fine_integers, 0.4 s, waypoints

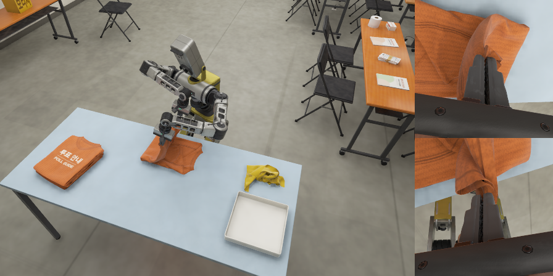R 270 69 216, 9 -23 -97, 37 -90 24, 2. L 489 151 217, 10 -22 -97, 37 -90 24, 2. Base. Camera 1155 1086 1430, -52 -46 -72, -67 75 1
27005,6882,21645,28432,5688,675,166,48905,15053,21650,28450,5673,801,205,0,0,0

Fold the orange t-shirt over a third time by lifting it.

26391,8476,19988,28423,5873,713,0,48320,16626,20020,28368,5879,766,0,-1,-1,-3
